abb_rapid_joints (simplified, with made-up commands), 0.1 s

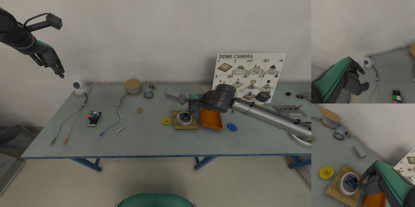R joints 66 59 -62 126 37 -78 63, 516 -170 781, 2 -1 -100, 100 0 2, 0, tips 15 36 124, 16 55 126, 6 44 73, -10 40 64, -21 39 58. L joints 85 68 -50 104 56 -93 55, 581 382 954, 0 0 -100, -87 -49 0, 14, tips 15 -26 125, 15 -67 126, 6 -43 75, -10 -40 66, -22 -39 60. Torso joints 143. Base. Head 0 32. Camera 202 0 1178, 68 0 -74, 0 -100 0
T_ROB_R: MoveAbsJ [65.7,59.0,-61.5,126.4,37.1,-78.0,62.8], v10, fine, tool0;
T_ROB_R: g_MoveTo 0.0;
T_ROB_R: Set_thumb [14.9,35.8,124.4];
T_ROB_R: Set_index [16.0,55.5,125.8];
T_ROB_R: Set_middle [6.3,43.6,72.6];
T_ROB_R: Set_ring [-9.9,40.0,64.2];
T_ROB_R: Set_little [-20.9,39.3,57.7];
T_ROB_L: MoveAbsJ [85.3,68.3,-49.6,104.2,55.8,-92.8,54.7], v10, fine, tool0;
T_ROB_L: g_MoveTo 13.6;
T_ROB_L: Set_thumb [14.5,-26.3,124.5];
T_ROB_L: Set_index [15.3,-66.6,125.6];
T_ROB_L: Set_middle [6.3,-43.3,74.6];
T_ROB_L: Set_ring [-9.7,-40.4,65.9];
T_ROB_L: Set_little [-21.7,-39.0,59.6];
Set_torso [143.1];
Set_base [0.0,0.0,0.0];
Set_head [0.0,32.2];

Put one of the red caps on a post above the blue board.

T_ROB_R: MoveAbsJ [64.9,59.5,-62.0,127.7,34.0,-77.6,64.1], v60, fine, tool0;
T_ROB_R: Set_thumb [15.2,37.8,123.9];
T_ROB_R: Set_index [16.2,53.4,125.2];
T_ROB_R: Set_middle [6.2,43.5,72.4];
T_ROB_R: Set_ring [-10.0,40.1,64.2];
T_ROB_R: Set_little [-20.5,39.3,57.5];
T_ROB_L: g_MoveTo 13.8;
T_ROB_L: Set_thumb [14.5,-26.4,124.5];
T_ROB_L: Set_index [15.2,-66.9,125.6];
T_ROB_L: Set_middle [6.2,-43.1,74.5];
T_ROB_L: Set_ring [-9.8,-40.4,66.0];
T_ROB_L: Set_little [-21.5,-39.0,59.7];
